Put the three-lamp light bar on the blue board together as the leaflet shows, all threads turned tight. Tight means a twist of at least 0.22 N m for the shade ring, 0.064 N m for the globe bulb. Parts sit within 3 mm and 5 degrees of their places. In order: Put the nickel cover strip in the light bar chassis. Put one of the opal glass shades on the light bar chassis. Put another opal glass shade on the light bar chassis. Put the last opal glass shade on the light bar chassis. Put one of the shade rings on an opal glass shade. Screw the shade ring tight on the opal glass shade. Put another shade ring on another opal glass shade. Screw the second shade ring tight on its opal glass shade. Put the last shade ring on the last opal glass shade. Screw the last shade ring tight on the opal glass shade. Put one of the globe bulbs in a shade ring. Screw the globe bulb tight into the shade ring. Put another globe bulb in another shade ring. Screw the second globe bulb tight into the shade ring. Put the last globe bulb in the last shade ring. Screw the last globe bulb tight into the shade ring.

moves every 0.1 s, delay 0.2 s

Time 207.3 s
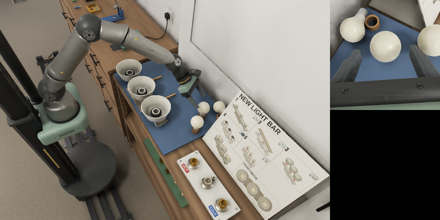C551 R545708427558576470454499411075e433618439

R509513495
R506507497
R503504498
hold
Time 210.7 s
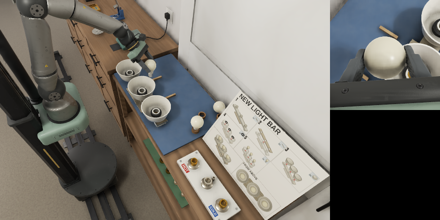C551 R482691472561576476463500407058e388596442

R456502531
R458504530500499500500
R464513526500499500500
R473522520
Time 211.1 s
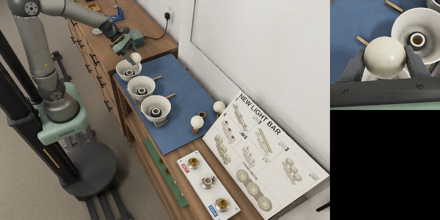C551 R463692485561576477465500406058e381595441

R486525511500499501500
R495521503
R499514500
R500508500
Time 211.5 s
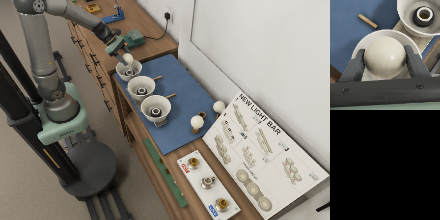C551 R453701492561576478466500406058e383596446

R500503500
R500501500
hold
hold
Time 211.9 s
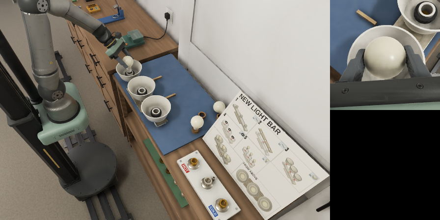C551 R453704492561576478466500406058e385597448

hold
R501501500
R502502500
R501504500
R500505500
R500505500
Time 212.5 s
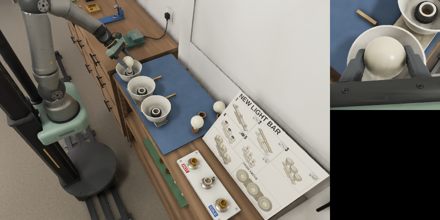C551 R454704492561576478466500406058e386597448

R500505500
R500505500
R500505500
R500505500
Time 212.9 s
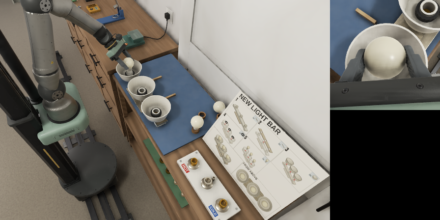C551 R454707492561576478466500406058e387597450

R500505500
R500505500
R500505500
R500503500
